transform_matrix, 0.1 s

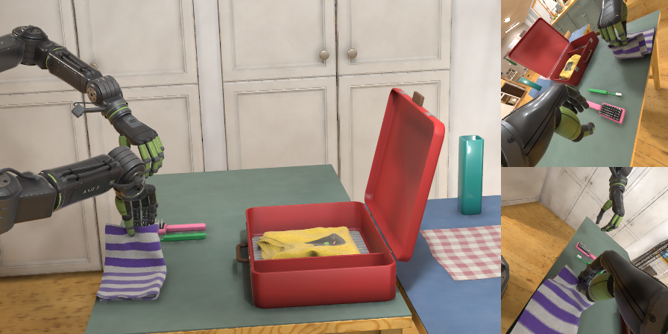R 460 -16 99, 0 18 -98, 0 98 18, 1, tips 16 38 124, 22 53 126, 5 54 127, -13 47 122, -28 49 109. L 456 256 145, 8 -1 -100, -75 66 -6, 30, tips 15 -24 124, 21 -69 125, 4 -70 125, -12 -70 122, -28 -72 109. Base. Camera 677 -1596 672, 2 96 -28, 100 -4 -5
right matrix: -1.000 -0.003 0.001 0.460 -0.002 0.983 0.183 -0.016 -0.001 0.183 -0.983 0.099; gripper: 0.001; thumb: 0.016 0.038 0.124; index: 0.022 0.053 0.126; middle: 0.005 0.054 0.127; ring: -0.013 0.047 0.122; little: -0.028 0.049 0.109
left matrix: -0.661 -0.747 0.076 0.456 -0.749 0.662 -0.007 0.256 -0.045 -0.062 -0.997 0.145; gripper: 0.030; thumb: 0.015 -0.024 0.124; index: 0.021 -0.069 0.125; middle: 0.004 -0.070 0.125; ring: -0.012 -0.070 0.122; little: -0.028 -0.072 0.109
base: 0.000 0.000 0.000

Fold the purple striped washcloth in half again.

right matrix: -1.000 0.000 -0.001 0.460 0.000 0.977 0.215 -0.027 0.001 0.215 -0.977 0.100; gripper: 0.000; thumb: 0.020 0.075 0.104; index: 0.018 0.028 0.114; middle: 0.005 0.041 0.119; ring: -0.012 0.048 0.122; little: -0.028 0.050 0.109
left index: 0.021 -0.070 0.125; middle: 0.004 -0.070 0.126; ring: -0.012 -0.070 0.121; little: -0.027 -0.072 0.109
